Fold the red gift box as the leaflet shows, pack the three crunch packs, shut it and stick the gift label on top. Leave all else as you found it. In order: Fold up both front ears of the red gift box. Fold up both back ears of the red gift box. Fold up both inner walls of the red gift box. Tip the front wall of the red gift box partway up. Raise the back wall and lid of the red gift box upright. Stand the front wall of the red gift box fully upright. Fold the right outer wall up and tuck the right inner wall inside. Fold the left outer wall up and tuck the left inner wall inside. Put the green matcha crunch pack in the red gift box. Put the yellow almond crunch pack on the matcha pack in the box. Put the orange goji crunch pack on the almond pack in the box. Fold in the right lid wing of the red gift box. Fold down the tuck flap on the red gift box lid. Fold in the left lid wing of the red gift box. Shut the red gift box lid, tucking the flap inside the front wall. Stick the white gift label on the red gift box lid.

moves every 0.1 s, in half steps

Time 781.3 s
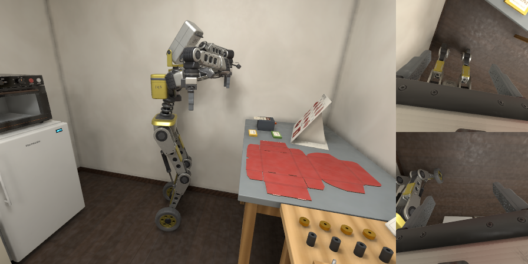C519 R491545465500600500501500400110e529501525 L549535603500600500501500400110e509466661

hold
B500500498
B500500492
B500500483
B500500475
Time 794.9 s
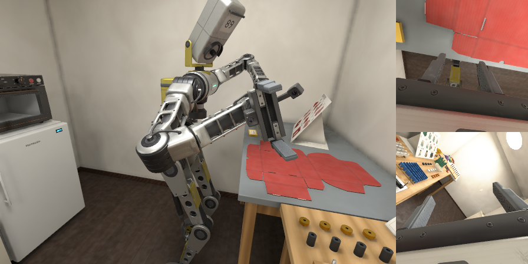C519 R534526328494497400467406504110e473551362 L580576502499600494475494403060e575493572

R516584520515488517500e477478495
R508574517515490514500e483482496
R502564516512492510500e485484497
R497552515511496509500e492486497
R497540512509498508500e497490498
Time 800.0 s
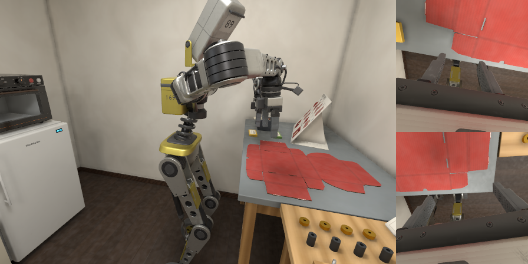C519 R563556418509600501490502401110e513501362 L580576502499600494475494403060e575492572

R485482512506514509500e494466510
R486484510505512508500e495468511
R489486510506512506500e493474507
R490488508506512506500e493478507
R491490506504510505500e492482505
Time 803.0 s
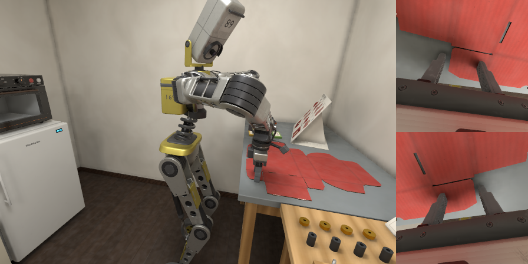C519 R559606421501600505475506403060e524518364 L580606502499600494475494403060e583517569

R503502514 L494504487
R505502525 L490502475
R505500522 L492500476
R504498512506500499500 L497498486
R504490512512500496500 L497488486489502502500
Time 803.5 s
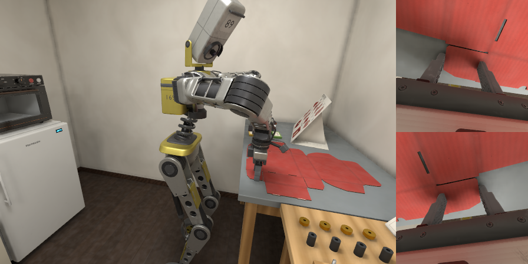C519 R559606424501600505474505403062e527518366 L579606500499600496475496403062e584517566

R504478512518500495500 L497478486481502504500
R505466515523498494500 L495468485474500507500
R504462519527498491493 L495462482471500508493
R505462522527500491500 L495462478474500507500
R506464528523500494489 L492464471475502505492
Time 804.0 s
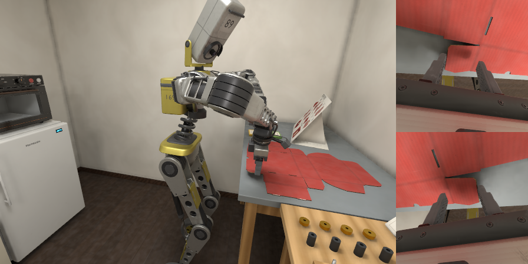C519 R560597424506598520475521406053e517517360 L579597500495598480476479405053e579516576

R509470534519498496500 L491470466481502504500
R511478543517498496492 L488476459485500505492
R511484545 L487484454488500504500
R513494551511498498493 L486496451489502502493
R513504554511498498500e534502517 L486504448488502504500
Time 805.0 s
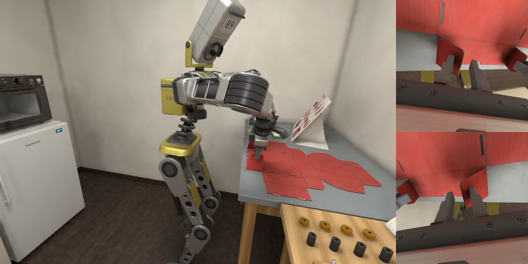C519 R565593444508594534476535409026e526516366 L574593480491594466477465409027e584515567

R510528533510500495500 L490528467489500502500
R505530525510500495500 L493530474489500502500
R505532518509500497500 L497532482492500502500
R504530512 L498530489494500501500
R502526508503500499500 L497526493
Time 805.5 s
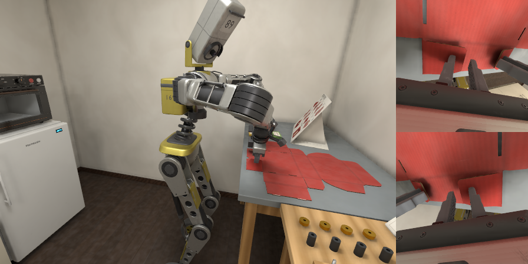C519 R566601449511591540477542412026e530522368 L573601474489591460477458412026e586522563

R501524506501500498497 L498524496497500501497
R501516503 L499518497
R502514504 L499514497500500500500
R502514504
R502506501502500501506 L499506497499500502506
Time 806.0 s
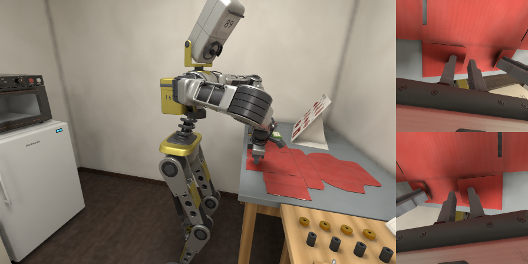C519 R566602449511591540477542412023e530524368 L573602474490591460477459412024e586523562

R499472490498500503500 L505472508504500500500
R497434475491500503514e483450489 L512436526511500498510e492446516
R503416454486498503500e474438485 L525414540515500495500
R509422437481500504508e473444490 L540422549519500496508
R527442429480500506500 L558442547519500496500
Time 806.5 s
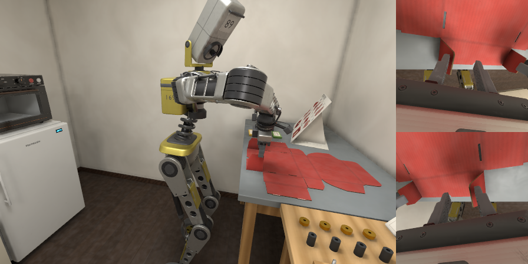C519 R567586438508595529476530408046e525513365 L579586483493595471476470408047e583512567

R543460430480500506504 L572460539519500496503
R560484436482500505500 L585482526517500496500
R577502443488500504503 L594502513514500497504
R585514445488500504500e537504524 L601514506512500496500
R590516446489500502503e544504531 L603518502512500496503
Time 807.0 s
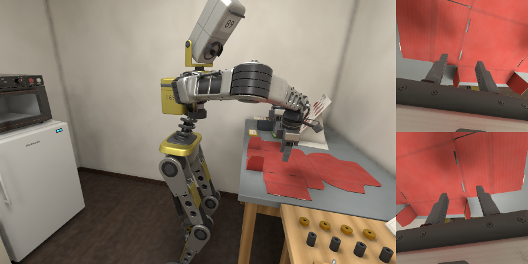C519 R586584422504599516475516405056e529510368 L604584488496599484475483405057e584509564

R588518447489500502500e547508535 L603518502511500498500
R588518445489500502504 L605518503511500498504
R590518446487500501500 L605518503510500495500
R584516451487500501500 L596516502510500495500
R552510471 L558510502
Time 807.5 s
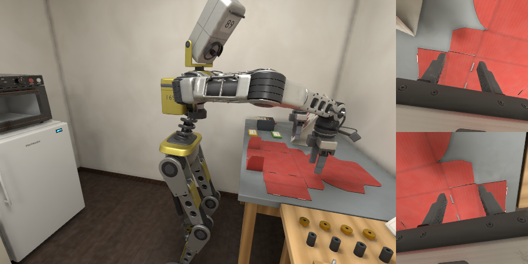C519 R609588409501600506475506403060e542515379 L630588489498600494475493403061e589514550

hold
R501500498 L502500501
L500500500501500498500
hold
hold
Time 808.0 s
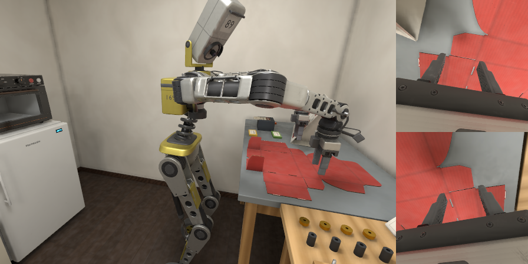C519 R610589408501600506475506403060e543515380 L631589489498600494475494403061e590515548

hold
R500528500 L503528499
R503558499e509524508 L504556500e503522488
R503572499 L504572500
R504564500 L503566499
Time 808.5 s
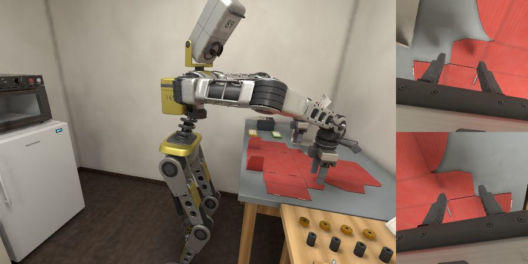C519 R610600408501600506475506403060e545520382 L631600489498600494475494403061e590519546

R501552503 L499552497
R501534506 L500534496
R503516514 L497516486
R505504522 L494504477
R506500520 L494500480
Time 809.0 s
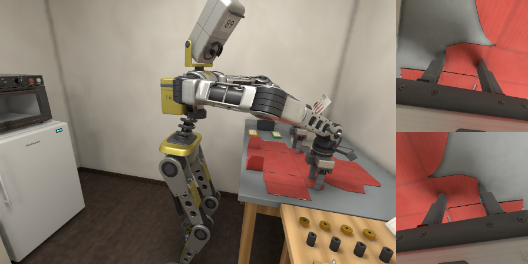C519 R611606410501600505475505403061e547525384 L631606487499600495475495403062e591524542

R504498512503500499500 L496498488497500501500
R504490512509500497500 L496490488489500502500
R503478514518500495500 L497478486483502504500
R504468517523498494500 L495466485477502506500
R504462519526498493493 L495462482472500506493
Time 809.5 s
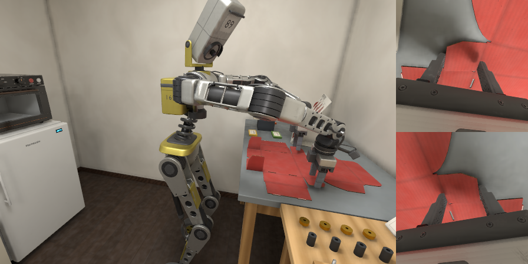C519 R611603410503599513474513404062e545524381 L631602487497599488475487404062e590523546

R505462522526498493500e482490479 L492464478474500507500
R508464529523498494493 L491464473477502506489
R508470536517500496500 L489470465482502505500
R511476543514500497493 L488478456488502504493
R512484548 L485484453
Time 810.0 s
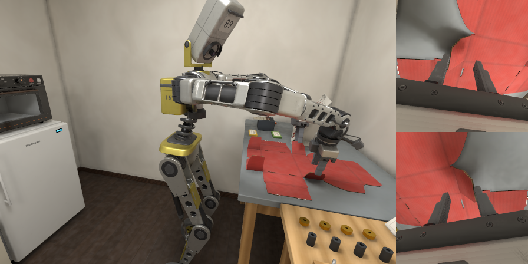C519 R612591414508596525475527407046e542521378 L630591483494597475476474406046e589521551

R511496550507498500494 L485494450493502503494
R513506551507498500500 L486504448491502503500
R513516551510498499494 L485516450490500505494
R513524551513498499500 L485526450490500505500
R511534545513498499496 L486534455490502505496e505514482
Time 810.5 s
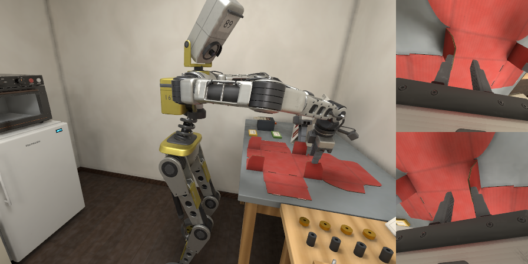C519 R615587427509595531476533409029e545520382 L627587470493595468476467409029e590520546

R510544540510500499500 L489544462490502505500e502524482
R509550534510500499496 L492544464491500503495
R509530534512500496500 L491528466489500502500
R505528525509500497500 L490528475490500501500
R505532518507500497500e503520509 L495532482492500502500
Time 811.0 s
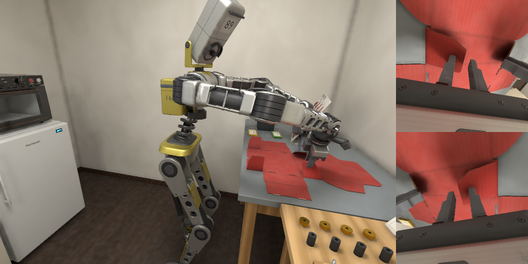C519 R617598435510591539477540412026e548528386 L624598462490591461476460412026e591527541

R504532512506500499500e502514508 L499532487494500501500
R502528508 L498528492
R500524504 L499524494
R501516503 L499516497
R502514501 L501516498
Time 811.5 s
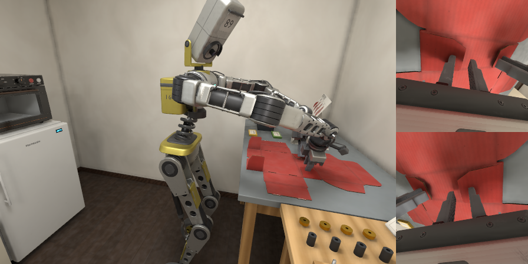C519 R617602436511591541477542412026e548531387 L624602461490591459477458412026e590530539

R501514503
R500508500500500500504 L500508500502500501504
R497474491496500502500 L502474511504500500500
R490438472491500503509 L505438529510500499509
R477414459484500502500 L499414547515500495500
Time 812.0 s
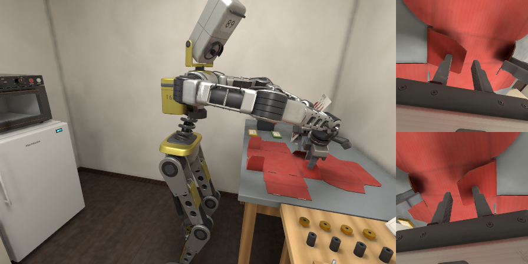C519 R616594433510593536476538410038e547527385 L625594465490593464477463410038e591526541

R460420451481500504510 L489422562519500493510
R449442443480500506500e469442463 L485442576520500494500
R443462437478500508511e460446462 L481462585521500497511
R433486433481500507500 L475484591518500497500
R428506430485500505510 L472506596517500496510
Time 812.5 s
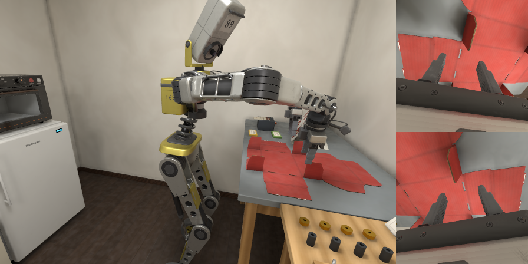C519 R601583416505598519475520405069e537513374 L619583486495598481475480405069e588513556

R427518429485500505500 L473518597517500496500e475484565
R427520429485500505511 L472522599516500498511
R427522429487500506500 L471522598514500497500
R431522434487500506500e441494467 L472520591514500497500
R456514457e466494483 L482512557
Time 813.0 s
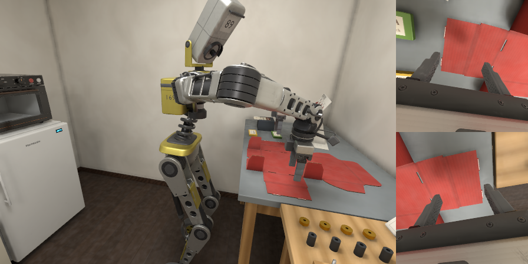C519 R582588398502600507474507404080e521512363 L612588511499600493475493403080e580511574

Re487496494 L494504520504500500500
hold
L501502498
hold
hold
R500528500 L502528501
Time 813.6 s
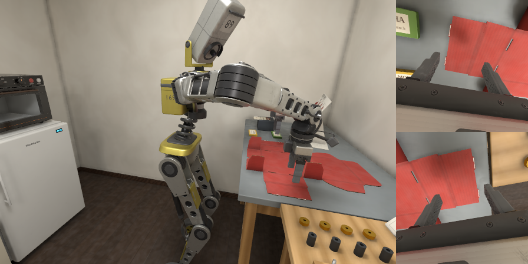C519 R582588398502600506475507404080e520512362 L612588512498600494475494403080e579511575

R500558500 L502556501
R502570501 L502570501
R502566501 L502566501
R501552503498500499500 L498552499
R501534506 L499534494e506510490
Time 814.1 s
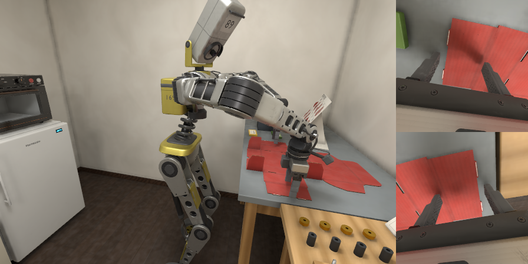C519 R582604398501600506475506403080e523519364 L612604512498600494475494403080e581518573

R503516514 L497516486e509498482
R505506522e517500511 L495506478e509498487
R504500519 L496500481e507498485
R503500509497500501500e510492506 L498500492503500499500e505494489
R503494509489500502500e522486514 L498494492510502495500e509494479
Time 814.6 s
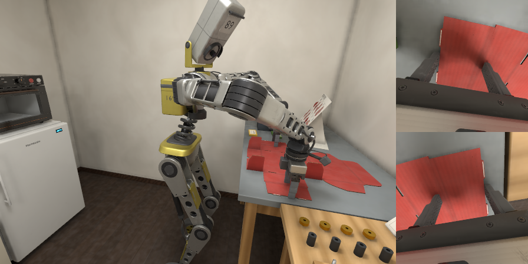C519 R582606400501600503474503403081e526519365 L611606510499600497475497403081e583518569

R503488509482500505500e533482523 L498490492519502493500
R504484512480498506500e531486522 L496484488520500494500
R503476514482498505494e530482524 L495476485518500495494
R504470519494500501500e512484510 L496468481506500499500
R506466528508500498493e495490497 L492468476493502503492
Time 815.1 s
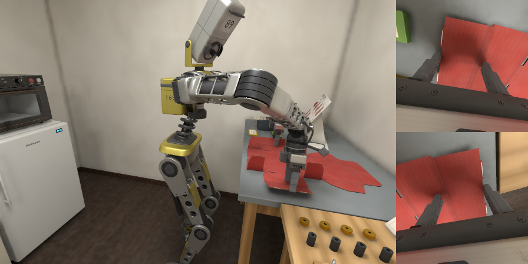C519 R583601401496599486474485404077e533514370 L611601509504599514476514404077e586513561

R507464533520498494500e483488489 L490464467480502506500
R509466541529498492492e478492486 L488466459471502508493
R511472545529500492500e478504483 L488470456470500509500
R512482548528500494493e486508489 L485480453473502509492
R510492547525498495500e495506497 L487490454477502506500
